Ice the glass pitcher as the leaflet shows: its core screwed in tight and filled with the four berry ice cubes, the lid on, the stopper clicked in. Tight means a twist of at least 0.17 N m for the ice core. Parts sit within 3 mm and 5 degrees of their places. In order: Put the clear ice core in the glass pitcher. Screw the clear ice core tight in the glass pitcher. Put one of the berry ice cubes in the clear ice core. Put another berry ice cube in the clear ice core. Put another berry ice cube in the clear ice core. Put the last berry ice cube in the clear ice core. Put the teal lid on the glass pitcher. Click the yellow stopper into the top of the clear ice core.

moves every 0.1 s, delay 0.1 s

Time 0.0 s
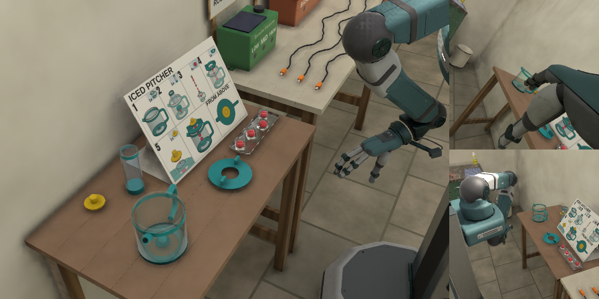C541 R586706458457588479417453471096t515488623i521606624m504606625e573610458

hold
B500500503
B500500512
B500500526
B500500539
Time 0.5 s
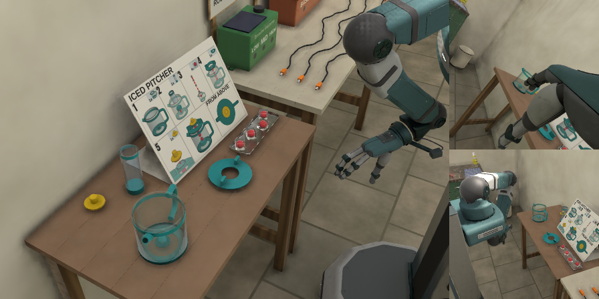C541 R586706457458588478417453470096t515488623i521606624m504606625e573610457

B500500551
B500500560
B500500569
R501500499 B500500575
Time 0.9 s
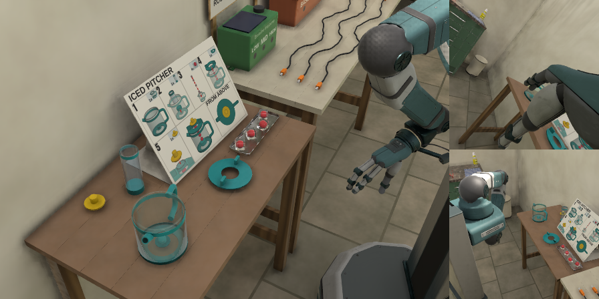C541 R591706445461588472423453458096t515488623i521606624m504606625e578610445

B500500579
B500500581
R500500500500500500500 B500500581
B500500578
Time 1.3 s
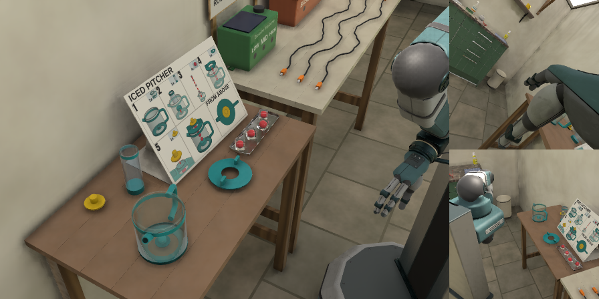C541 R603706430469588464434453441096t515488623i521606624m504606625e589610426

B500500573
B500500566
B500500558
B500500547
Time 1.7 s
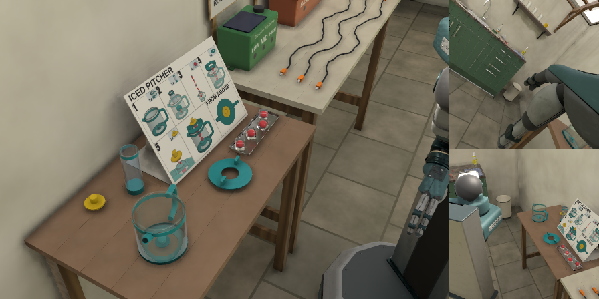C541 R615706418477588459448453429096t515488623i521606624m504606625e603610411

B500500535
R499500501 B500500522
B501500510
B506500502
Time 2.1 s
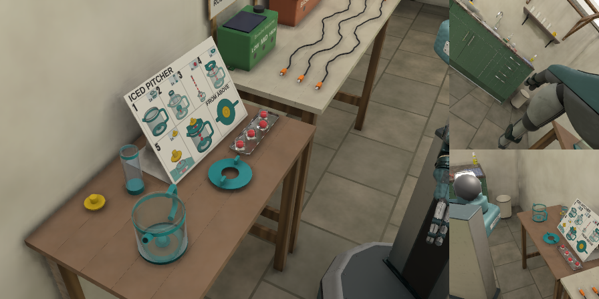C541 R621706414481588457455453424096t515488623i521606624m504606625e612610405

R499500500500500500500 B516500499
B528500499
B540500499
B550500499
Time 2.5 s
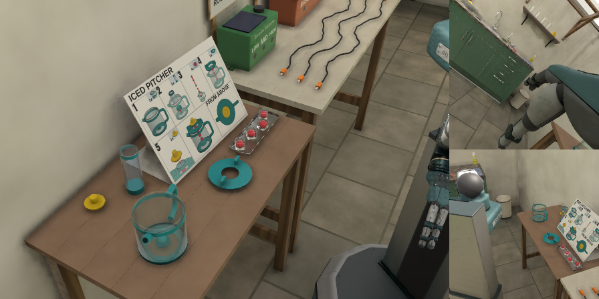C541 R614706411480588457455453425096t515488623i521606624m504606625e606610403

B558500500
B563500500
B567500500
B569500500
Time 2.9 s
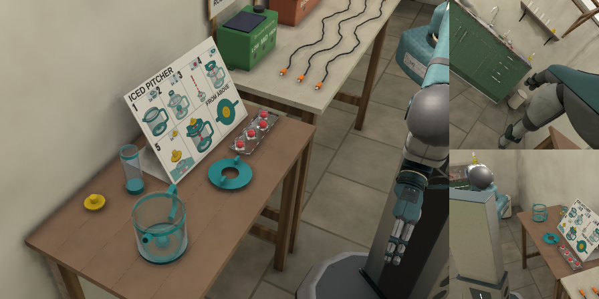C541 R592706400480588457454453425096t515488623i521606624m504606625e585610393

B569500500
B566500500
B560500500
B553500500
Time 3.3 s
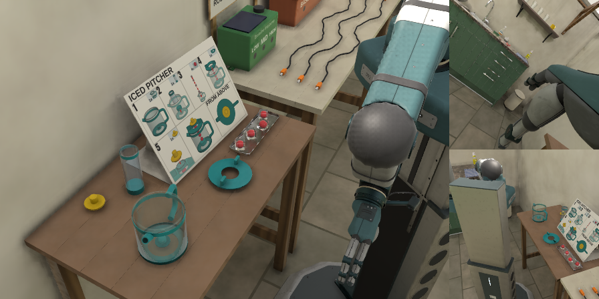C541 R566706388481588457454453424096t515488623i521606624m504606625e560610381

B545500500
B534500500
B522500500
hold
